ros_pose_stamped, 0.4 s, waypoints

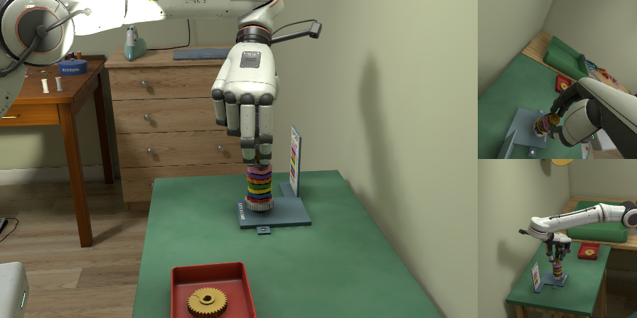R 633 104 134, 0 0 -100, -41 -91 0, 29, tips 18 40 177, 34 90 178, 9 91 178, -15 61 80, -31 59 73. Base. Camera 393 -658 454, 24 89 -39, 97 -26 -1
pose: {position: {x: 0.6335, y: 0.1040, z: 0.1336}, orientation: {x: 0.978, y: -0.209, z: 0.002, w: 0.000}}
gripper: {position: 0.0287}
thumb: {thumb_x: 0.0181, thumb_y: 0.0403, thumb_z: 0.1769}
index: {index_x: 0.0343, index_y: 0.0896, index_z: 0.1782}
middle: {middle_x: 0.0089, middle_y: 0.0911, middle_z: 0.1778}
ring: {ring_x: -0.0146, ring_y: 0.0606, ring_z: 0.0802}
little: {little_x: -0.0314, little_y: 0.0594, little_z: 0.0727}
base: {forward: 0.0000, left: 0.0000, turn_left: 0.000}

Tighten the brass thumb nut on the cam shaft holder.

pose: {position: {x: 0.6332, y: 0.1043, z: 0.1337}, orientation: {x: 0.978, y: -0.209, z: 0.001, w: 0.000}}
gripper: {position: 0.0387}
thumb: {thumb_x: 0.0211, thumb_y: 0.0363, thumb_z: 0.1769}
index: {index_x: 0.0333, index_y: 0.0966, index_z: 0.1782}
middle: {middle_x: 0.0089, middle_y: 0.0953, middle_z: 0.1778}
ring: {ring_x: -0.0142, ring_y: 0.0586, ring_z: 0.0899}
little: {little_x: -0.0300, little_y: 0.0560, little_z: 0.0836}
base: {forward: -0.0001, left: 0.0000, turn_left: 0.000}
